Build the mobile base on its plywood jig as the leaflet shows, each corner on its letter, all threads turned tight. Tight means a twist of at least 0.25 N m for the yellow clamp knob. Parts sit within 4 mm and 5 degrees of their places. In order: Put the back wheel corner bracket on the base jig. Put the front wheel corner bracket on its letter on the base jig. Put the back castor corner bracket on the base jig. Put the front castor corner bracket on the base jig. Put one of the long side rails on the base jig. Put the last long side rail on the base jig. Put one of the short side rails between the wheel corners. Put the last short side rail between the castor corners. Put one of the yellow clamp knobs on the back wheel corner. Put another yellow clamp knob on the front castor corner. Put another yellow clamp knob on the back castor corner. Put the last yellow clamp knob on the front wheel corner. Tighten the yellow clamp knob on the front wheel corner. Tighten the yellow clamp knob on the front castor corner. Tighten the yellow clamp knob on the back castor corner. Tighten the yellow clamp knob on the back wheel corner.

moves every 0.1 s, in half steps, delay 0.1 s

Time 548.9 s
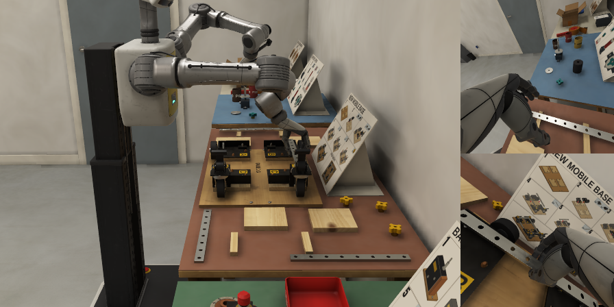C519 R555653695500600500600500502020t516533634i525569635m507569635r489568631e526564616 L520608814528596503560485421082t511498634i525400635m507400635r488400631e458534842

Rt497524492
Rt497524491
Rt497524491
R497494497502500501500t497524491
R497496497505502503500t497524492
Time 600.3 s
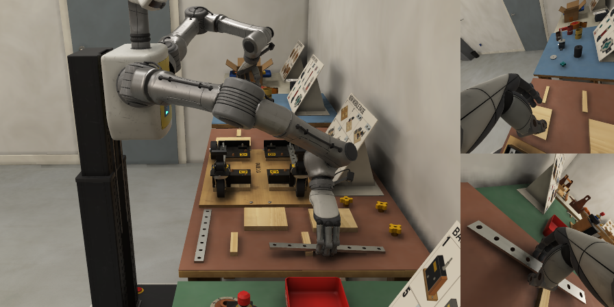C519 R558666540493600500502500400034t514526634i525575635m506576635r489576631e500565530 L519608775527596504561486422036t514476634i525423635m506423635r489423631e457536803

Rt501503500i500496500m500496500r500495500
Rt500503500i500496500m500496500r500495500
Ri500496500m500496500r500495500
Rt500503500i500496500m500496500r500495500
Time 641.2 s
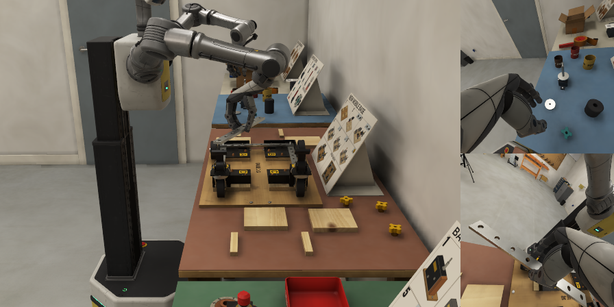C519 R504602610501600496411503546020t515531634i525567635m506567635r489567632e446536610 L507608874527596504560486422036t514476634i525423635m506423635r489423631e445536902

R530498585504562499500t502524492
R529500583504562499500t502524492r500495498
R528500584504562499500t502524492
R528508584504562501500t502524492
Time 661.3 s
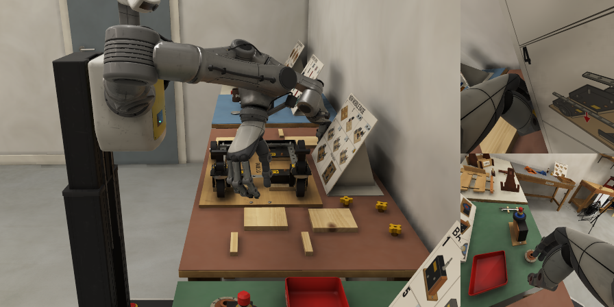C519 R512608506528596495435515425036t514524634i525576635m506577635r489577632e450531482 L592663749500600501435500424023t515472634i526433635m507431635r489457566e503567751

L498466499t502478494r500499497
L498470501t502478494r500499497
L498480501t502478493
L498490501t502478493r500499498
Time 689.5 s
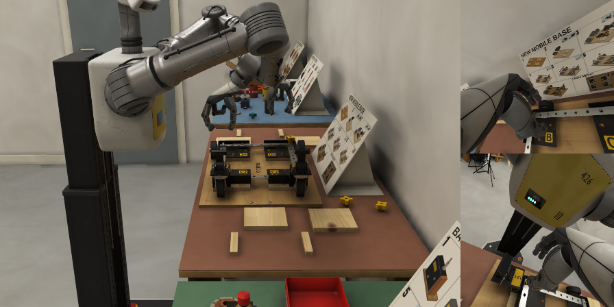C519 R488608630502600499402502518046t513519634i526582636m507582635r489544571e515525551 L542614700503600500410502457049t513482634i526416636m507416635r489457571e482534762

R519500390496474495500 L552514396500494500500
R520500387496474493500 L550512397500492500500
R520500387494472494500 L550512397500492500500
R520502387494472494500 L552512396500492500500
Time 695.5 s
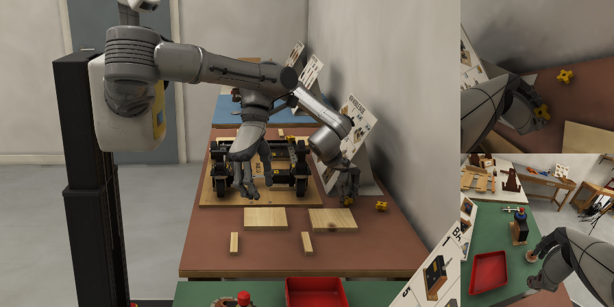C519 R513608506527596495436514424046t513519634i526582636m507582635r489544571e450530482 L587664614500600500422500437023t515470634i526433635m507430635r489457569e525576666

L499480502t501483495i498510497m500510496r500500497
L497468503t501486496i498508497m500508497r500499497
L497464503t501486496r500499497
L496468501t501485496r500499497
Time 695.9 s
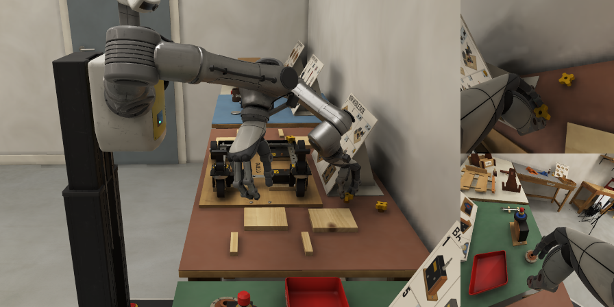C519 R513608506527596495436514424046t513519634i526582636m507582635r489544571e450530482 L588659615500600500422500437023t515471634i525434635m507430635r489456565e526574667

L498480501t501485496i499507498r500499497
Lt501485496
Lt501485496r500499498
Lt501485496r500499498
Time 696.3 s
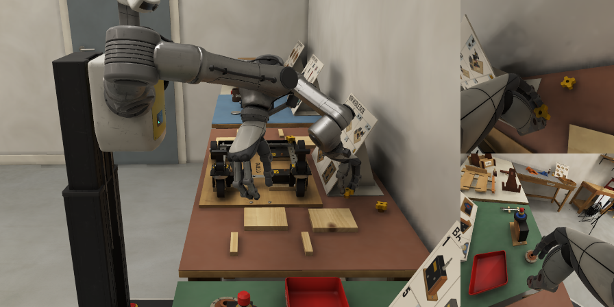C519 R513608506527596495436514424046t513519634i526582636m507582635r489544571e450530482 L588656614500600500422500437023t515471634i525434635m507430635r489454561e526571668

L497498503t501485496r500499499
Lt501485496
Lt501485496
Lt501485496
Lt501485496
L499490502t501485496
L497480503t501485496
L495458504t501485496
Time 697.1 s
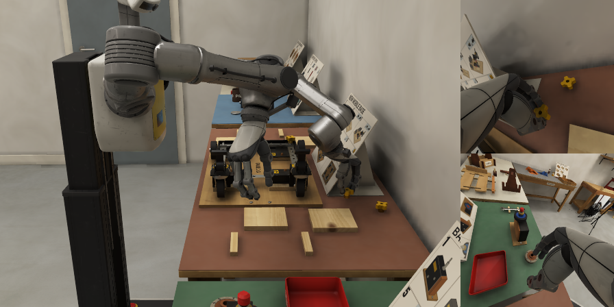C519 R513608506527596495436514424046t513519634i526582636m507582635r489544571e450530482 L588656614500600500422500437023t515471634i525434635m507430635r489454560e526571668

L492436509500502500500t501485496
L483418520500504500500t501484496m499508497
L467412537500508500500t501484496
L450424555500512500500t501482495i499509497m500509496
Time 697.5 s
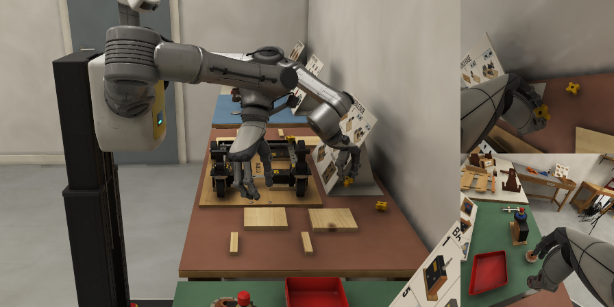C519 R513608506527596495436514424046t513519634i526582636m507582635r489544571e450530482 L586644616501600500421501438023t515471634i525434635m507430635r489454560e527563673

L437444569500516500500t501480494i499510497m500510496
L433466575500518500500t501479494m500511496
L434484572501518502500t501479494
L439496567501516502500t501479494
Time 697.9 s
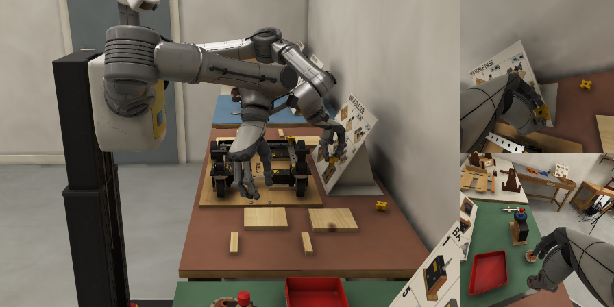C519 R512608506527596495436514424046t513519634i526582636m507582635r489544571e450530482 L575632629502600500415502447022t515471634i526434635m507431635r489454560e527550692

L441502562501514502500t501479494
L445508561501514502500t501479494
L447514558501514502500t501479494
L450524555501512502500t501479494
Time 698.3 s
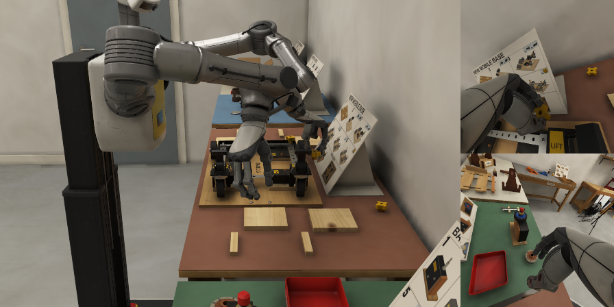C519 R513608506527596495436514424046t513519634i526582636m507582635r489544571e450531482 L562633643502600499409501458022t515471634i526434635m507431635r489454560e523546712

L456536549500510500500t501479494
L467544535500508500500t501479494
L481540518t501479494
L494526506t500485496i499506498m499508497
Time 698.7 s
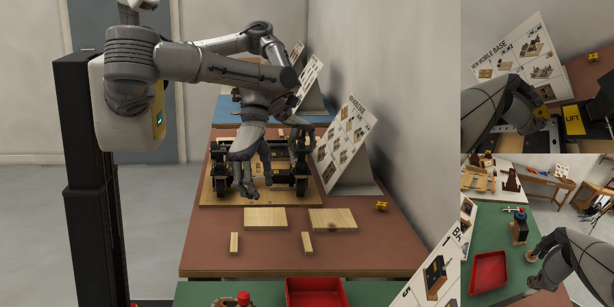C519 R512608506527596495436514424046t513519634i526582636m507582635r489544571e450531482 L555639651502600499407502464022t515471634i526434635m507431635r489454560e521548718

L499512502501500502500t500485496
Lt500485496
Lt500485496
Lt500485496i499507498
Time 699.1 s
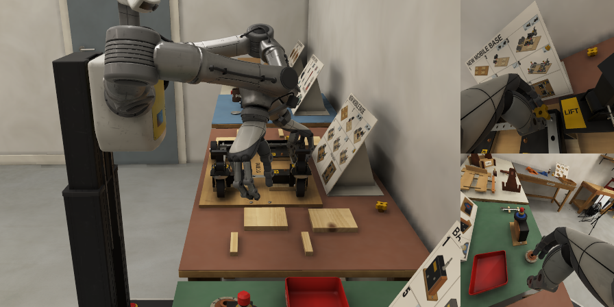C519 R513608506527596495436514424046t513519634i526582636m507582635r489544571e450531482 L554643651501600500407501464023t515471634i526434635m506431635r489454560e521550718

Lt500485496
Lt500485496
Lt500485496
Lt500485496
Lt500485496
Lt500485496
L496502501499500498500t500485496
L497510503t500485496
L499518502499498498500t500485496
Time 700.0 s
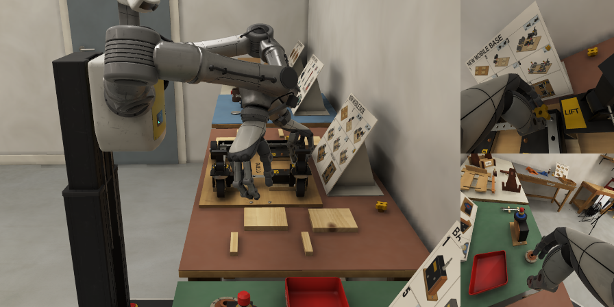C519 R513608506527596495436514424046t513519634i526582636m507582635r489544571e450531482 L554644651502600499407501464023t515471634i526434635m506431635r489454560e522551718

L501522502t500485496
L499522502t500485496
L497518503t500485496
L498516501499500498500t500485496
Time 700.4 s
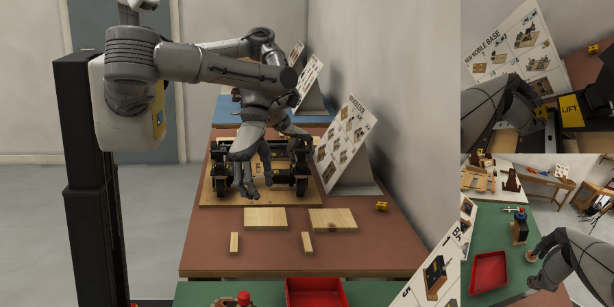C519 R513608506527596495436514424046t513519634i526582636m507582635r489544571e450531482 L555648652502600499407502463023t515471634i526434635m506431635r489454560e522553717

L498514501t500485496
L498510501500508500500t500485496
L499504502500526500500t499485496
L500502500500544500500t500483496i499508498
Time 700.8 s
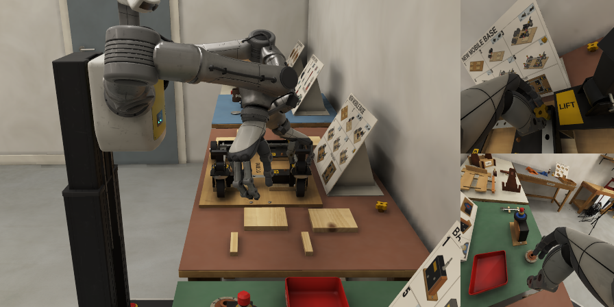C519 R512608506527596495436514424046t513519634i526582636m507582635r489544571e450530482 L555651652502600499406502467023t515471634i526434635m506431635r489454560e522555718

L500502500500558500500t500481495i498509497m500509497
L500502500500564500500t500479494i498510497m500510496
L500502500500566500500t500478494
L500502500500562500500t500478494
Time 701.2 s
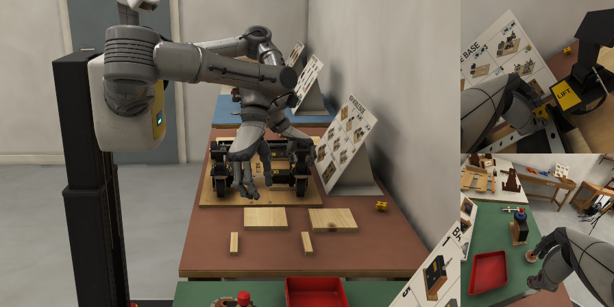C519 R512608506527596495436514424046t513519634i526582636m507582635r489544571e450531482 L555651651502600499400502501022t515471634i525434635m506431635r489454560e519552724

L499502498499554498500t500479494
L498500501498538499500t500479494
L498500501498520501500t500478494
Lt500479494
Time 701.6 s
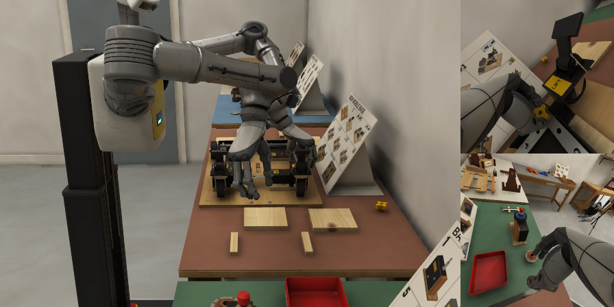C519 R512608506527596495436514424046t513519634i526582636m507582635r489544571e450531482 L555651651502600498407502537022t515471634i525435635m506431635r489454560e516549730

Lt500479494
Lt500478494
Lt500478494
Lt500478494i499509497
Lt499479494
Lt499479494
Lt499489497i499505498m500505498
Lt500499500i499500500m500501500
Lt500501500i500499500m500499500
hold
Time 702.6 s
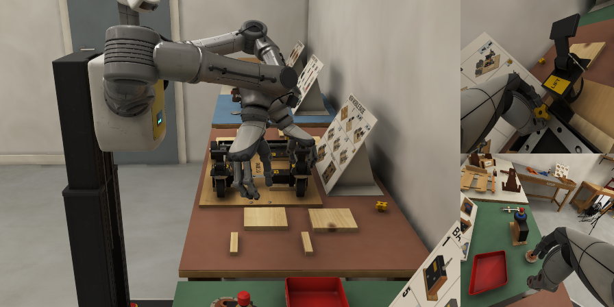C519 R513608506527596495436514424046t513519634i526582636m507582635r489544571e450531482 L555651651501600498408502540025t515473634i525433635m506430635r489454560e516548730

Lt500500499i500499500m500499500
Lt500501500i500499500m500499500
Lt499504500i500494500m500495500
Lt499508500i500488500m500491500r500502505
Lt499508500i500487500m500490500r500501506
Lt499504500r500501506
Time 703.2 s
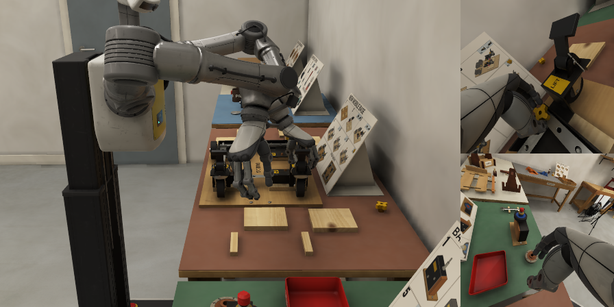C519 R513608506527596495436514424046t513519634i526582636m507582635r489544571e450531482 L555651651501600498408502540039t514479634i525425635m506423635r489455563e516548730

Lr500501506
Lt500499500r500501505
L499492502
L499480502
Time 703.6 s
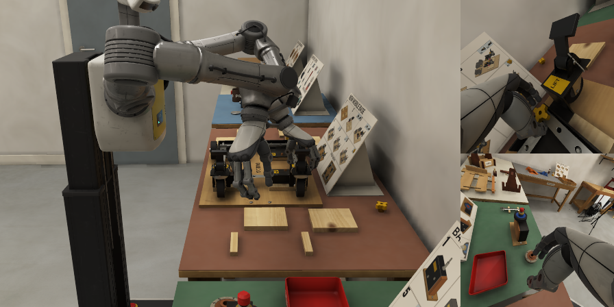C519 R513608506527596495436514424046t513519634i526582636m507582635r489544571e450531482 L555651651501600498408502540046t513481634i525419635m507418635r489456570e516548730

L496470501
L496464501
L497472503
L499484502
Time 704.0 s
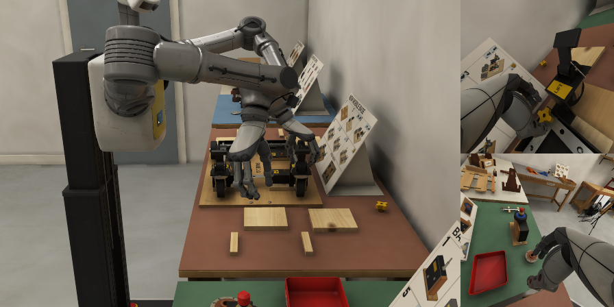C519 R513608506527596495436514424046t513519634i526582636m507582635r489544571e450531482 L555645651502600498408502540046t513481634i525419635m507418635r489456571e515545731

hold
hold
hold
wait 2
R505500511498496501500t500499500i500501500m500501500 L497486503
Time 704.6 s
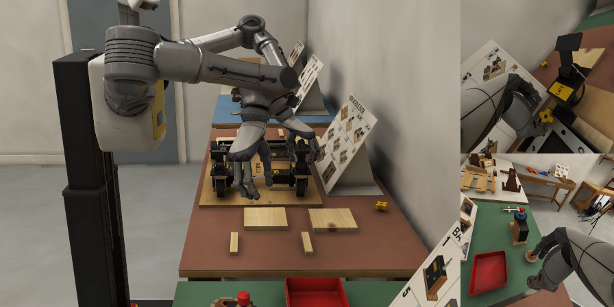C519 R513608506527596495436514424046t513519634i526582636m507582635r489544571e450531482 L555644651501600498408502540046t513480634i525419635m507418635r489456571e514543731

R520506523496488501500i500502500m500502500 L496472507500498500500
R540512542493478504500 L492454521500494500500e481464514
R555518558492468507500t500499500 L483444541500492500500e467456529
R568522573492460507500 L476446558500488500500e457458543
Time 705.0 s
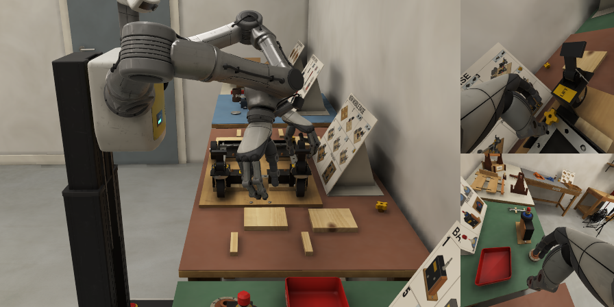C519 R520611513525597495448509415049t513519634i526584636m507584636r489544571e462529487 L554636655502600498407502537046t513480634i525419635m507418635r489456571e510537735

R574526580492456507500 L471456569500486500500
R578526579490454507500 L468464574500484500500
R579526581492454507500e602500574 L465470578500484500500
R579526581492454507500 L462474583502482499500
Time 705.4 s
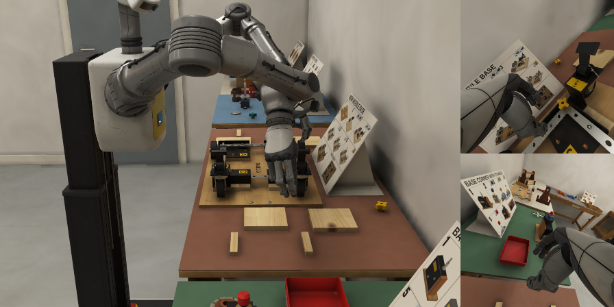C519 R534616527521598496473501404050t513518634i526584636m507584636r489544571e479528496 L549629667502600498404503528046t513480634i525419635m507418635r489456571e502532744

R578526579494454506500 L462474587502480499500
R578528579494454506500 L460474594500478500500
R580528578494452506500 L458472601501478502500e406492562
R580526578494452506500 L454472604502478501500e399494560
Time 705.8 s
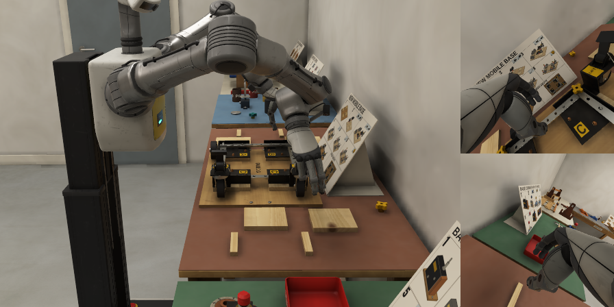C519 R551622543516599496505496400050t513518634i526584636m507584636r489544571e496530510 L541623686503600498401504514046t513480634i525419635m507418635r489456571e486530758

R578526577495452504500 L456472603502478499500e394502555
R580526576497452503500 L456472601502476499500
R580528576497454505500 L456472601500476500500
R580526576497454505500 L458472601500478500500
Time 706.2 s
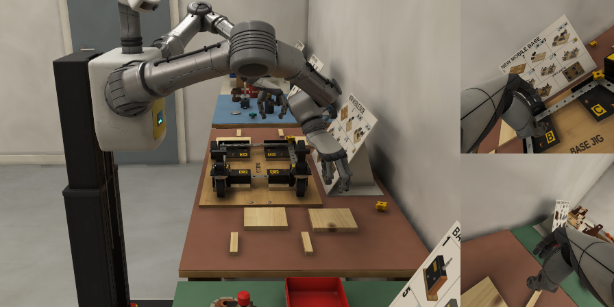C519 R568628559512599497538493408050t513518634i526584636m507584636r489544571e508534524 L533618707504600499400504497046t513480634i525419635m507418635r489456571e462530771

R580526576497452505500 L458472603502478499500
R582526576497452505500 L456472601502478501500
R581528574499452504500 L457472599501476502500
R578526570499454504500 L460472594500478500500e397540506
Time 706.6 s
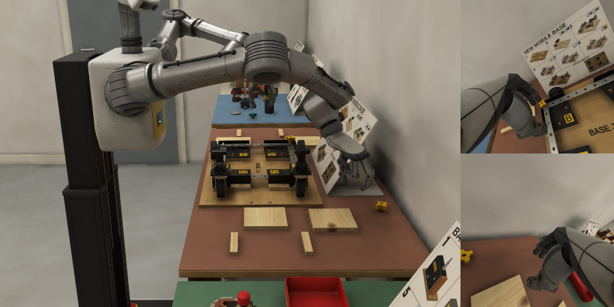C519 R585635576506600497567494426050t513518634i526584636m507584636r489544571e516540536 L524612729504600500402504481046t513480634i525419635m507418635r489456571e435537778

R575524567501456504500 L463476584502480499500
R569524563501460502500 L471480563502486499500
R565526555501462502500 L481486541502490499500
R562530552502464501500 L491492517
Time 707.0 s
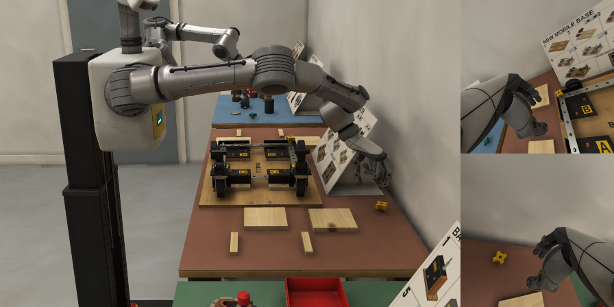C519 R599641590502600498586497449050t513518634i526584636m507584636r489544571e521549546 L518608745505600500405505469046t513480634i525419635m507418635r489456571e416545779

R557536550502468501500
R550546541502472501500
R540552534502476499500
R525548520501484498500 L498498499
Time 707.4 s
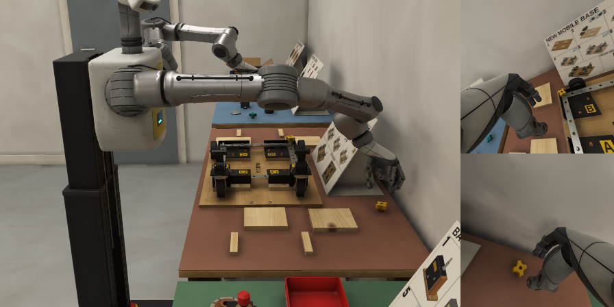C519 R611650601499600499595501470050t513518634i526584636m507584636r489544571e524562556 L517608747505600501405505468046t513480634i525419635m507418635r489456571e414546778

R510538505501494498500
R503520495
hold
hold
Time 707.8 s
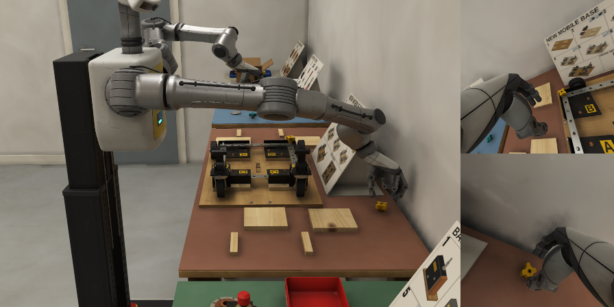C519 R613656603500600499597500474050t513518634i526584636m507584636r489544571e525570561 L517608747505600501405505468046t513480634i525419635m507418635r489456571e414546778

hold
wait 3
L498498494
L498498492
hold
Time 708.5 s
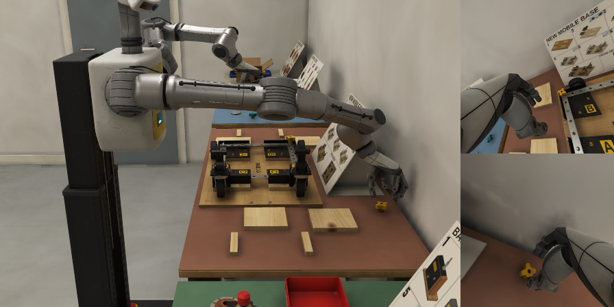C519 R613656603500600499597500474050t513518634i526584636m507584636r489544571e525570561 L517608746505600501405505468046t513480634i525419635m507418635r489456571e414545778

hold
hold
R496504499
R495512497
R493522498502498499500
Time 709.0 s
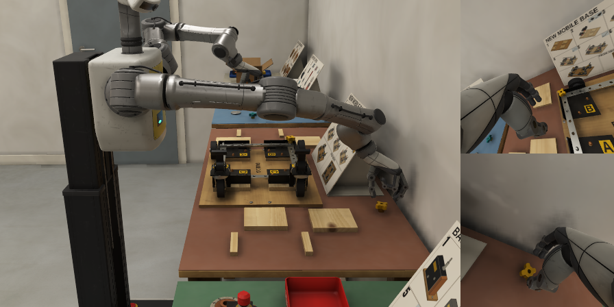C519 R613657603500600499597500474050t513518634i526584636m507584636r489544571e525570561 L517608746505600501405505468046t513480634i525419635m507418635r489456571e414545778

R494526495
R495524497
R497518497
R498510499
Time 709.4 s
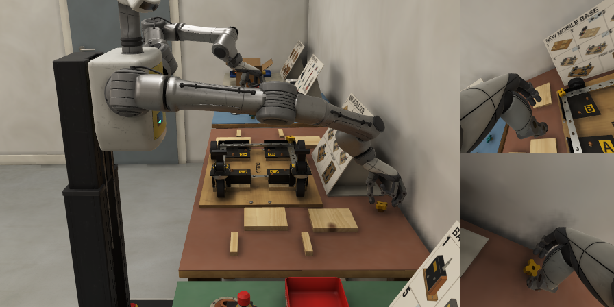C519 R613662602500600500597500475050t513518634i526584636m507584636r489544571e525573561 L517608746505600501405505468046t513480634i525419635m507418635r489456571e414545778

hold
hold
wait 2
Rt501504500i500496500m500496500
Rt501505500i500495500m500495500
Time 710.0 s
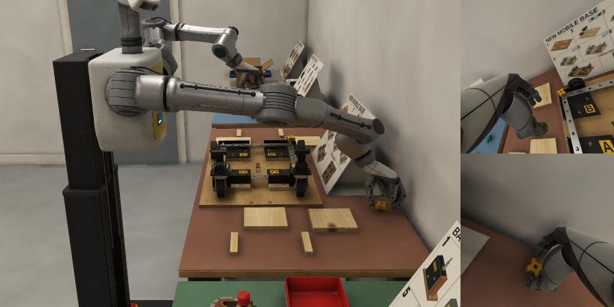C519 R613663603500600500597500475050t513518634i526584636m507584636r489544571e524575561 L517608746505600501405505468046t513480634i525419635m507418635r489456571e414545778

Rt501505500i500495500m500495500
Rt501505500i500495500m500495500
Rt501504500i500495500m500495500
Rt501504500i500495500m500495500
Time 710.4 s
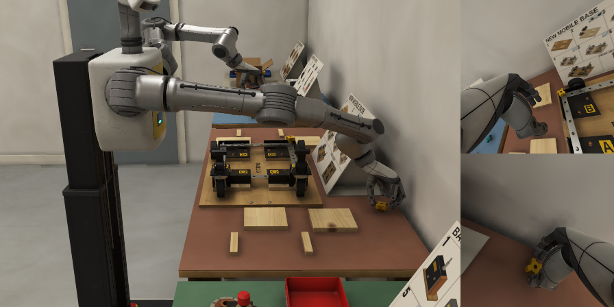C519 R613663603500600500597500475039t514523634i526578636m507578635r489544571e524574561 L517608746505600501405505468046t513480634i525419635m507418635r489456571e414545778

Rt501504500i500495500m500495500
Rt501504500i500495500m500495500
Rt501504500i500494500m500494500
Rt500500499i500499500m500494500
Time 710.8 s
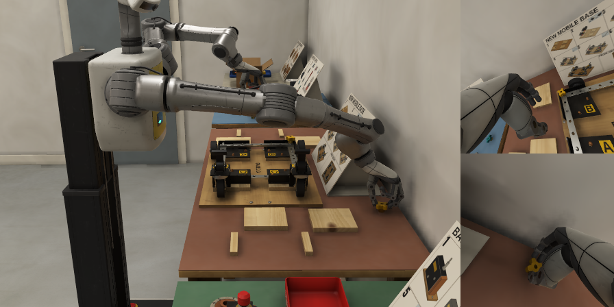C519 R613663603500600500597500475027t515528634i526571636m507571636r489544571e524574561 L517608746505600501405505468046t513480634i525419635m507418635r489456571e414545778

Rm500494500
Rt501507499i499496499m499498499
Rt502516497i499492498m499496497r500500497
Rt502521495i499489497m499495497
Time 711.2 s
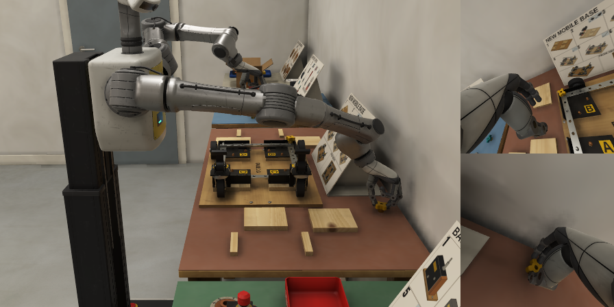C519 R613663603500600500597500475025t515527634i526570636m507566636r489544571e524574561 L517608746505600501405505468046t513480634i525419635m507418635r489456571e414545778

R497494497t501516496i499491498m500495498r500500497 L498496499
R497488497t501515496i499490497r500500497
R497478497t501514496r500500497
R498468499t501514496i498490497r500500497
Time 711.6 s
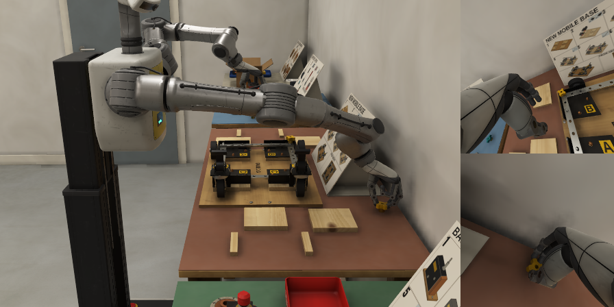C519 R613663602500600500597500475022t515531634i526570636m507567635r489544568e524574561 L517608746505600501405505468046t513480634i525419635m507418635r489456571e414545778

R498466499t501515496r500501497
R498470499t501515496r500501497
R498480499t501515496r500501497
Rt501515496r500501497
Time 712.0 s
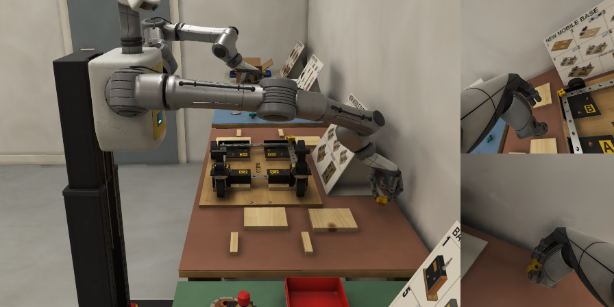C519 R613656602500600500597500475022t515531634i526570636m507567635r489545563e525569559 L517608746505600501405505468046t513480634i525419635m507418635r489456571e414545778

Rt501515496
Rt501515496r500501498
Rt500515496r500501499
Rt500515496
Rt500515496
Rt500515496
Rt500515496
R495490497t500515496
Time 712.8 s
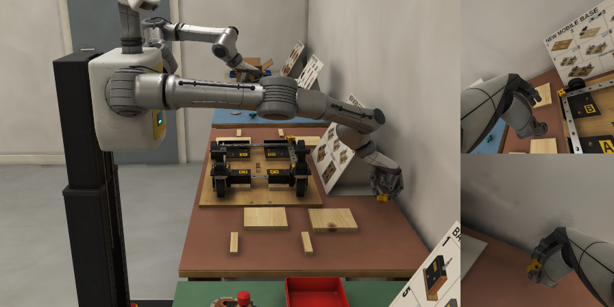C519 R613656602500600500597500475022t515530634i526570636m507567635r489546560e525569559 L517608746505600501405505468046t513480634i525419635m507418635r489456571e414545778

R495480497t500515496
R498456499t500515496
R499430498t500515496
R498406499t500516496
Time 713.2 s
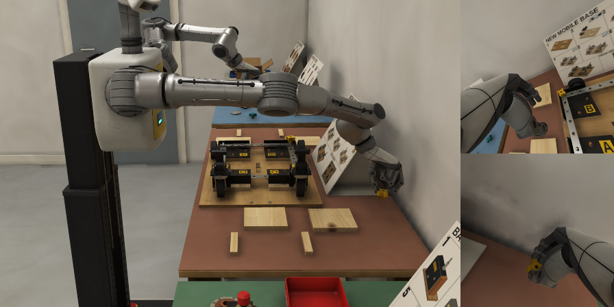C519 R613648602500600500597500475022t515530634i526570636m507567635r489546560e524564557 L517608746505600501405505468046t513480634i525419635m507418635r489456571e414545778

R494394500t500515496
R486390502t500517495i499489497m500495498
R476390503501502502500t500519494i498488496m500494497
R457396511t500521493i498487496m499493497
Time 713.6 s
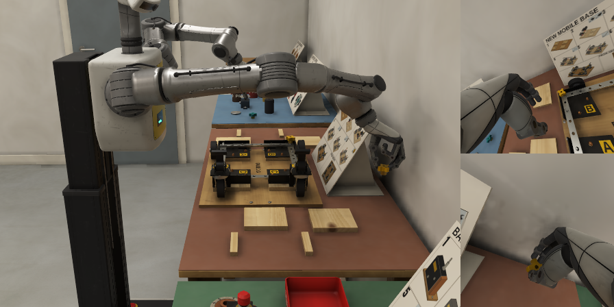C519 R611629603501600500597499475021t515531634i526569636m507567635r489546560e523554554 L517608746505600501405505468046t513480634i525419635m507418635r489456571e414545778

R436408517500502500500t500521494e483424484
R419428523500502500500t500521494e481430485
R406448527501504502500t500520494e480438489
R396468530501504502500t500520494
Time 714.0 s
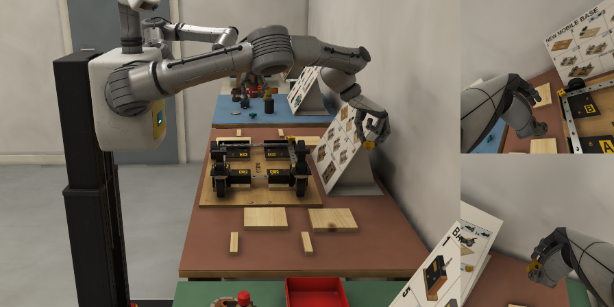C519 R598612607501600501596499473021t515531634i526569636m506566635r489546560e519538549 L517608746505600501405505468046t513480634i525419635m507418635r489456571e414545778

R393484533499504502500t500520493
R391494533499504502500t500520493m500493497
R389498534501504502500t500520493
R390500531501504502500t500520494
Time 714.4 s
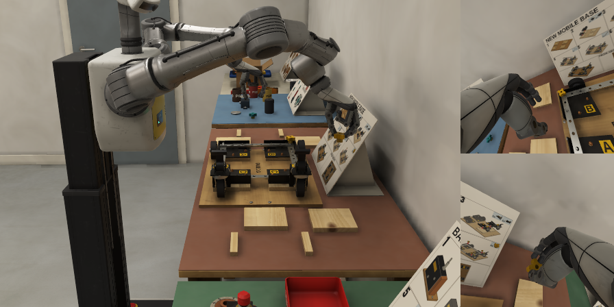C519 R577609614501600500596499470021t515531634i526569636m506566635r489546560e515527548 L517608746505600501405505468046t513480634i525419635m507418635r489456571e414545778

R392500531501504502500t500520494
R399500531501504502500t499520494
R408500528499504502500t499520494
R416504526499504502500t499520494
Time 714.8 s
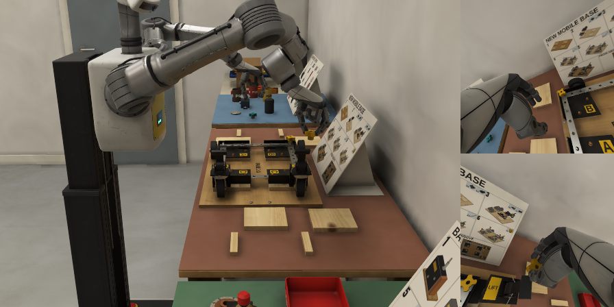C519 R556609621502600501595499468021t515531634i526569636m507566635r489546560e513522551 L517608746505600501405505468046t513480634i525419635m507418635r489456571e414545778

R422506524t499520494e500486535
R421510522501502502500t499520494e501490537
R423512521500502500500t499520494e502494541
R427524520500504500500t499518495i498488496m500494498e508504546
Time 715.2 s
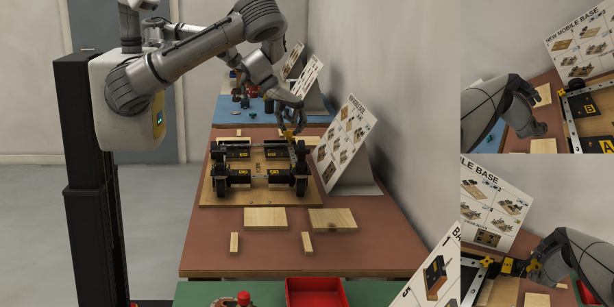C519 R538611627502600501594499466021t515531634i526569636m507566635r489546560e513518560 L517608746505600501405505468046t513480634i525419635m507418635r489456571e414545778

R435534520t499520494i498487496m500493498e511514549
R450540513t498514496i498490497m500496499e513520542
R473538506t498514496
R490528501t498514496
